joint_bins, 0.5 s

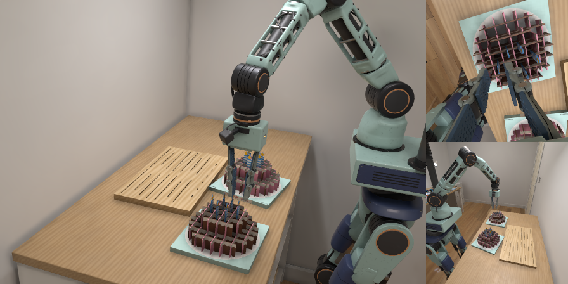R joints -17 37 39 100 -29 53 -16, 377 362 170, 0 0 -100, 100 -9 0, 26. Torso joints 432. Base. Camera 212 1281 669, 24 -90 -37, -96 -28 6

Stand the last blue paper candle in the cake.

121 120 138 116 132 146 137 186 128 128 128 128
